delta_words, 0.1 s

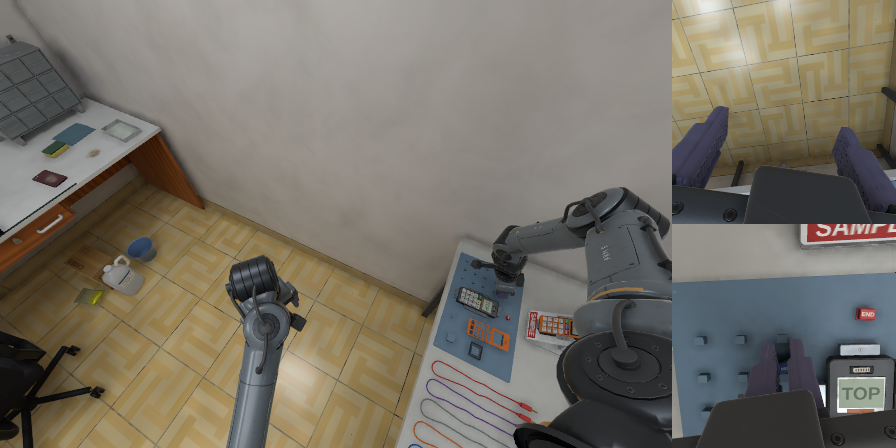R 564 903 356, 32 94 -11, -33 0 -94, 12. L -141 656 200, 0 100 0, 74 0 68, 94. Base. Camera 1730, 0 82 58, 100 0 0

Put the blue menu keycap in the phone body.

R right 1 up 12 near 1 tipaway 0 close 3 L right 0 B500500500
